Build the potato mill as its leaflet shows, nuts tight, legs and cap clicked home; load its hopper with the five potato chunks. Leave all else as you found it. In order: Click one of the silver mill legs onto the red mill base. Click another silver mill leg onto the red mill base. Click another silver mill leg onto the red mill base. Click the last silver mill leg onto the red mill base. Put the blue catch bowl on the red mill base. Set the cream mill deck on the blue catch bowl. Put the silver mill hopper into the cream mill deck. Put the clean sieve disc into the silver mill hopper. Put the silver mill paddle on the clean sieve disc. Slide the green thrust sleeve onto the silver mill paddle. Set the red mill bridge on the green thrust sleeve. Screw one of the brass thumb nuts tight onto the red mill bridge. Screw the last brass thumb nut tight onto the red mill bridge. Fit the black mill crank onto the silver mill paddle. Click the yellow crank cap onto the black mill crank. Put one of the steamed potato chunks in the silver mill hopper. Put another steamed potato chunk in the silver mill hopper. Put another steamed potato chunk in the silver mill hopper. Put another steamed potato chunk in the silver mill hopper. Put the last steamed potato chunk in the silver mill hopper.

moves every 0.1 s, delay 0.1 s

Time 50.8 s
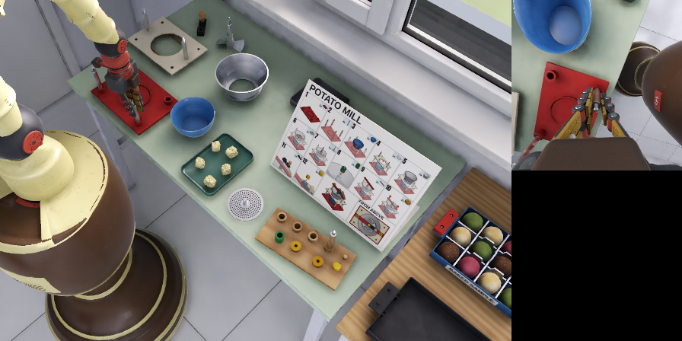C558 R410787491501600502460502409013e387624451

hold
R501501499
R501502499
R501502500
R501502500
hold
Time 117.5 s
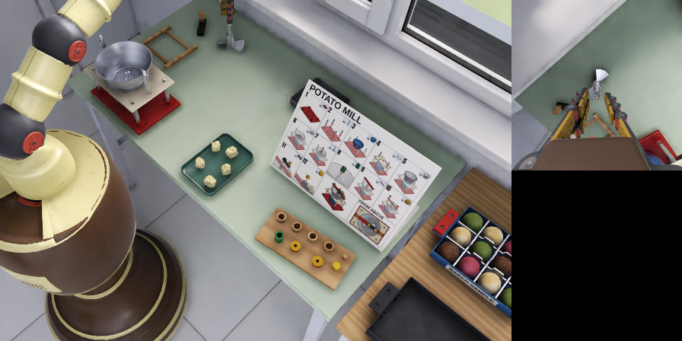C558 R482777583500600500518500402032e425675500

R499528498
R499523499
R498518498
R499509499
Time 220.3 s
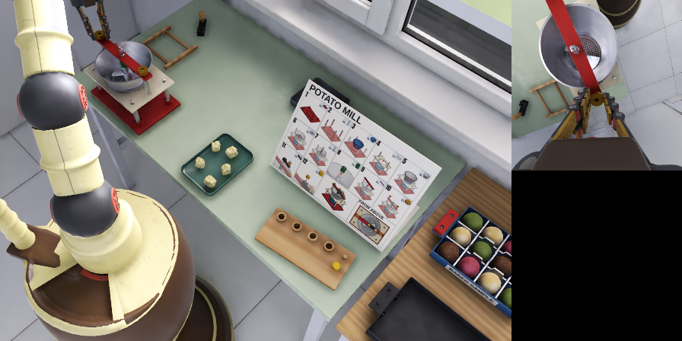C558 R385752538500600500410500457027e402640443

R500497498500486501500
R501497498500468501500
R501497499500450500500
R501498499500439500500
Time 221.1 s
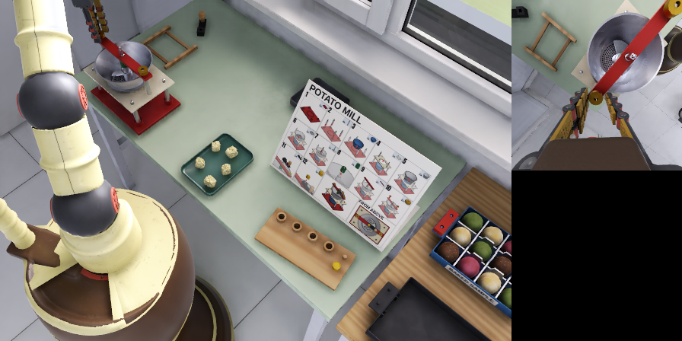C558 R385752538500600500516500401037e402639443

R500498499501438501500
R500498499501437501500
R501498498500437500500
R501498499500437500500
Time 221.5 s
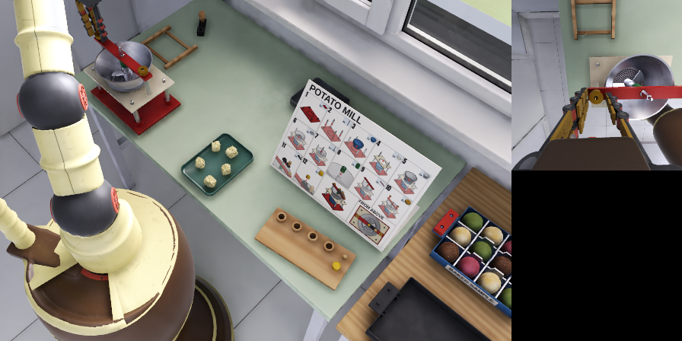C558 R385751538500600500586500449037e402639443

R501498499500437500500
R501498499500437501500
R501497499501438501500
R500498499501438501500
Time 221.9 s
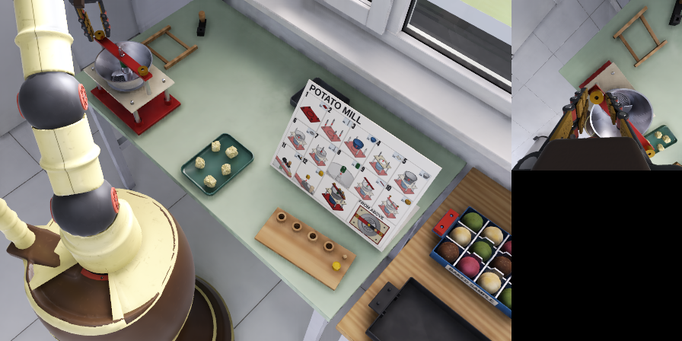C558 R385751538500600500594500533037e402639443

R500498498501437500500
R500498498500437500500
R501498499500437500500
R501498499500437501500
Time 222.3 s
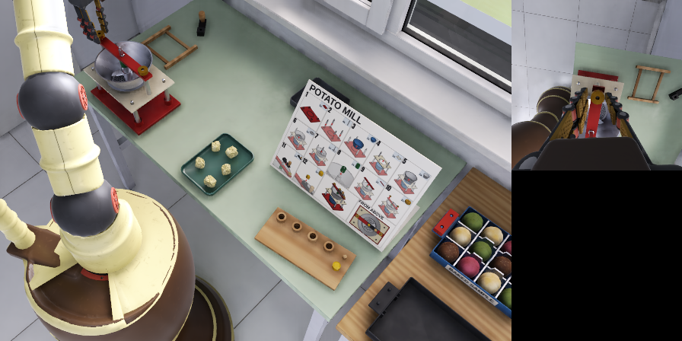C558 R385751538500600500535500594037e402639443

R501498499500437501500
R501498498501438501500
R500498498501438501500
R500498498501437501500
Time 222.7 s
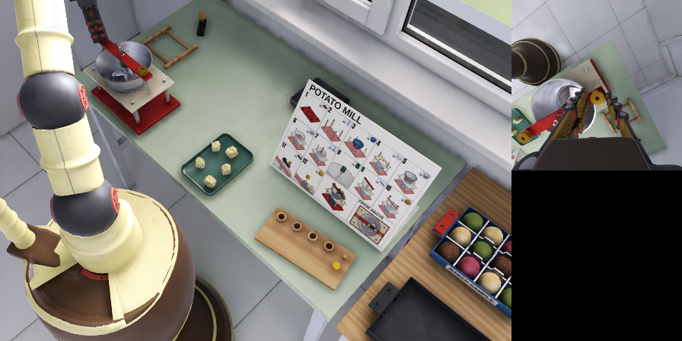C558 R385751538500600500451500587037e402639443

R500498499500437500483
R501498499500437500500
R501498499500442501500
R501498499501462501500
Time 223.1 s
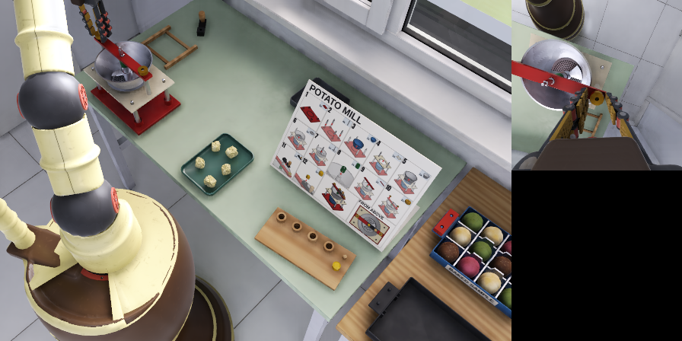C558 R385751538500600499402500520037e402640443

R501498498501484500500
hold
R501498498500500500500
hold
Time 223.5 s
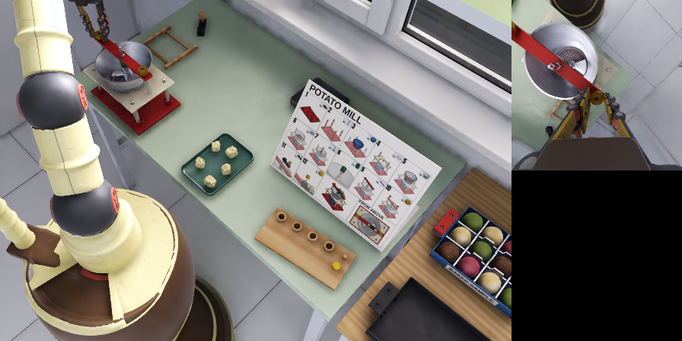C558 R385751538500600500400500506028e402639443

hold
hold
R501498498500525500500
R501498498500550500490
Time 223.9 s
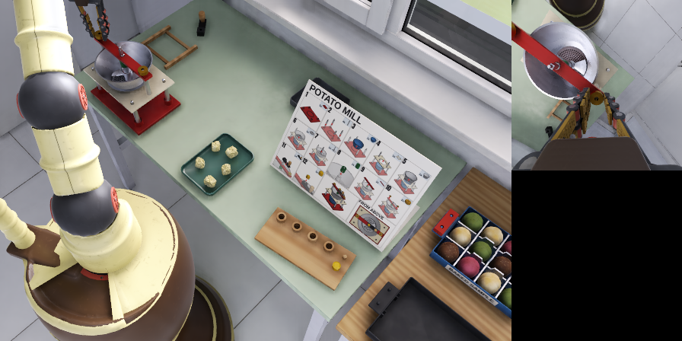C558 R385751538500600500401500516028e402639443

R501498498499563499500
R501498498499564499500
R502498498499564499500
R502498498500564499500
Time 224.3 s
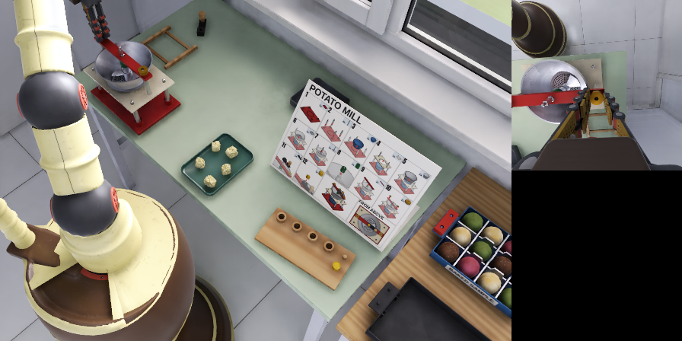C558 R385751538500600500440500580027e402639443

R502498498500564499500
R502498497499564499500
R502498497499564500500
R502498497499564500500
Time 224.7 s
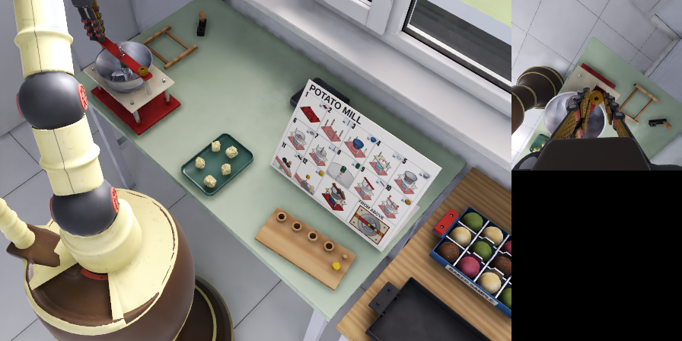C558 R385751538500600500534500594027e402639443

R502498497499564499500
R501498497499564499500
R501498497499564499500
R501498497499564500500
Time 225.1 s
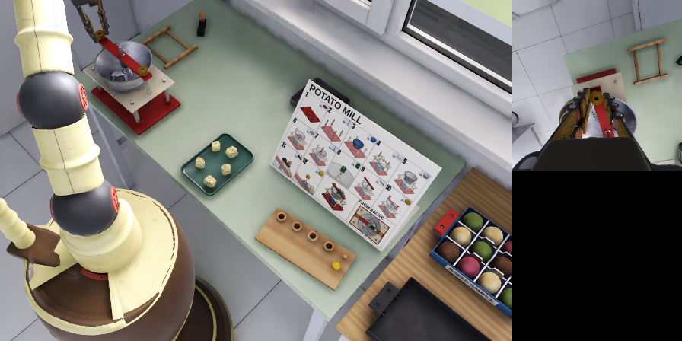C558 R385751538500600500594500533027e402639443

R501498497499564500500
R501498497499565500500
R501498497499565499500
R501498497499564499500
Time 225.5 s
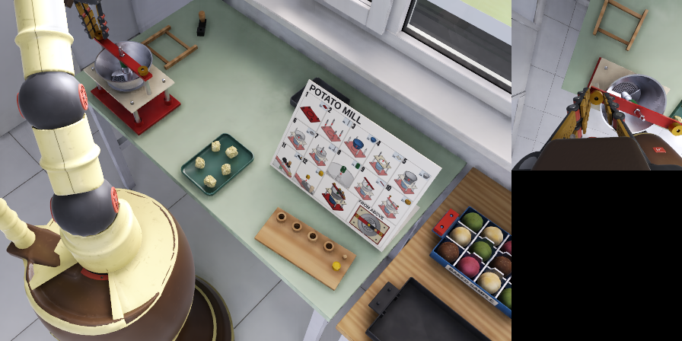C558 R385752538500600500585500447027e402639443

R501498497500564499500
R501498497500564499500
R501498497499564499500
R501498498499564500500
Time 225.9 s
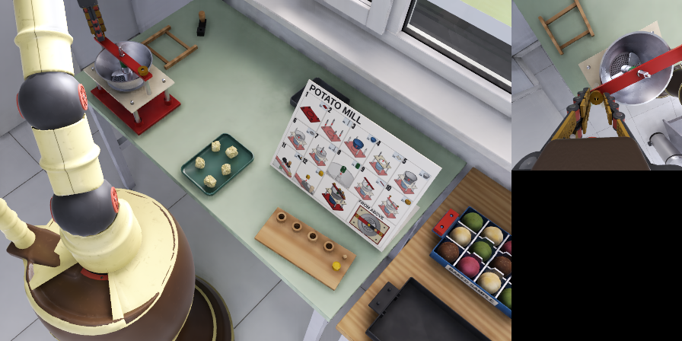C558 R385752538500600501513501401027e402639442

R501498498499564500500
R501498498499564499500
R501498498499564499500
R501498498499560500500
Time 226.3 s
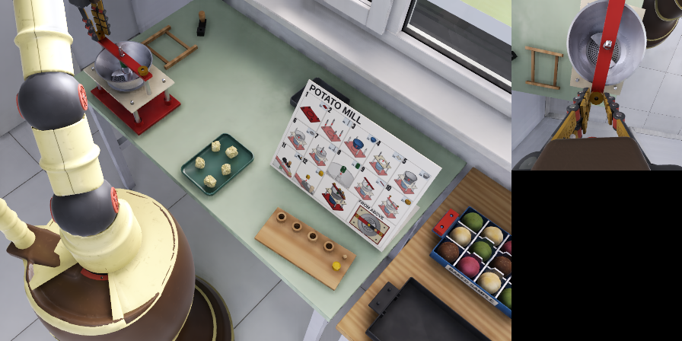C558 R385752538500600500432500427027e402639443

R501498498499540500500
R501498498499517500500
hold
hold
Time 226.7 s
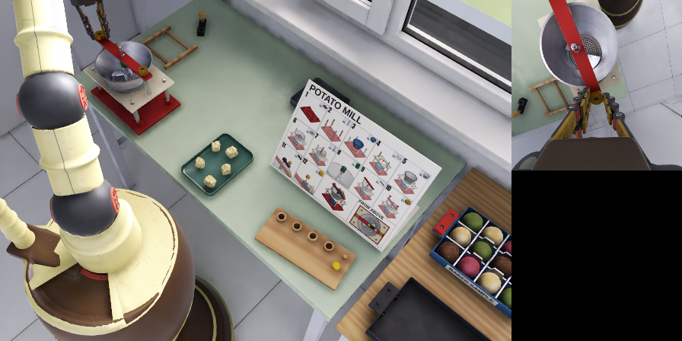C558 R385752538500600500411500455027e402639443

R501497497500499500514
R501497497500498500510
R501497498499494500500
R501497498499487500500
R501498498500469500500
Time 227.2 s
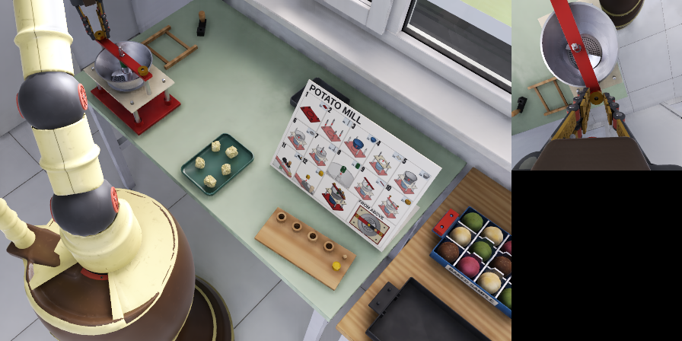C558 R385752538500600500412500452029e402639443

R501499498500450501500
R500499499500440501500
R500498499500438501500
R500498499501437501500
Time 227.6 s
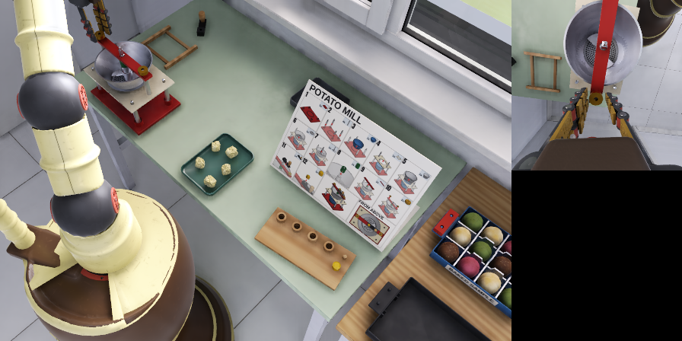C558 R385752538500600500463500407037e402640443

R501498499501437501500
R501498499501438500500
R501498499500438500500
R500498498500437500500
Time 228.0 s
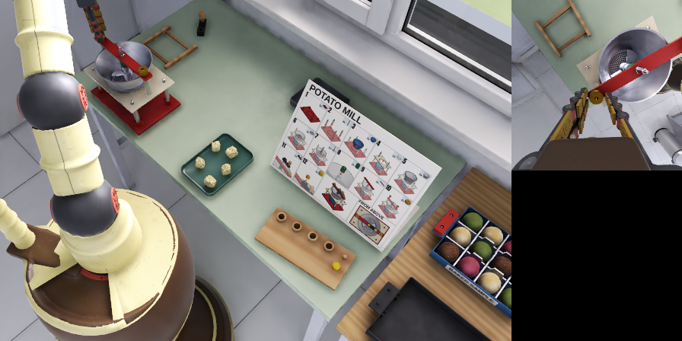C558 R385751538500600500538500407037e402639443

R501499498500437501500
R501498498500438501500
R501498499500438501500
R500498499501438501500
